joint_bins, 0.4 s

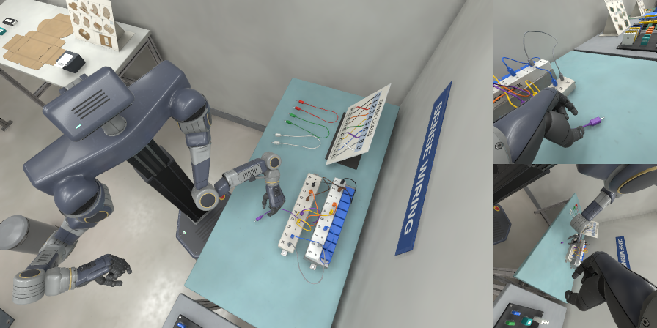R joints 106 57 -51 122 120 -107 -89, 281 -303 347, 56 10 -82, -18 98 0, 14, tips 15 26 124, 15 68 125, 6 43 74, -10 40 66, -22 39 59. L joints -41 42 114 99 3 -103 -78, 390 219 57, -7 -44 -90, -97 25 -4, 13, tips 15 -27 124, 15 -67 125, 7 -43 74, -10 -40 66, -21 -39 59. Torso joints 736. Base. Camera 664 17 1222, -39 23 -89, 69 71 -12

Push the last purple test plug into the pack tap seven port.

128 128 128 128 128 128 128 38 128 128 128 128 128 128 128 128 128 128 128 128 128 128 128 131 129 130 122 123 130 138 36 128 128 128 128 128 128 128 128 128 128 128 128 128 128 128 128 128 128 128
